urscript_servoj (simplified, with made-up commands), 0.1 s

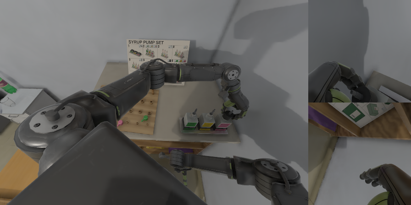R joints 57 2 -125 94 -135 95 -82, 241 -76 686, -36 -56 -75, 91 -4 -40, 96, tips 15 -12 123, 21 106 124, 4 106 125, -13 107 122, -28 104 102. L joints 75 10 -79 64 96 -61 -39, 531 -71 939, -2 0 -100, -7 100 0, 31, tips 15 -24 124, 23 -71 125, 6 -68 125, -10 -40 59, -21 -40 53. Torso joints 457. Base. Head 37 53. Camera 83 46 1418, 47 36 -80, 61 -79 0
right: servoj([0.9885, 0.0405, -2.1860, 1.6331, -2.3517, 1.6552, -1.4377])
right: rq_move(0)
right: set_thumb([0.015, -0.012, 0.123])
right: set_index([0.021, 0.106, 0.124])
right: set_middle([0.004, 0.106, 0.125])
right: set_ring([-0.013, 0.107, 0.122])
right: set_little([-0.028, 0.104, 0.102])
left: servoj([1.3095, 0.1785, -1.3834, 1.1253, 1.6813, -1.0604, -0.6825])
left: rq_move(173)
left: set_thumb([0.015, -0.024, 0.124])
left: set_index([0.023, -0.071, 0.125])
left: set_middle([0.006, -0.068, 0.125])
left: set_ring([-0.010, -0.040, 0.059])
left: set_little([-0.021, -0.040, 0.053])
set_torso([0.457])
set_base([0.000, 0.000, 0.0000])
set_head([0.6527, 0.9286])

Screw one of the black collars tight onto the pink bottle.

left: servoj([1.3084, 0.0810, -1.3242, 0.9142, 1.7946, -1.2386, -1.0661])
left: rq_move(212)
left: set_thumb([0.015, -0.037, 0.121])
left: set_index([0.022, -0.063, 0.123])
left: set_middle([0.006, -0.062, 0.123])
left: set_ring([-0.010, -0.041, 0.057])
left: set_little([-0.021, -0.041, 0.052])
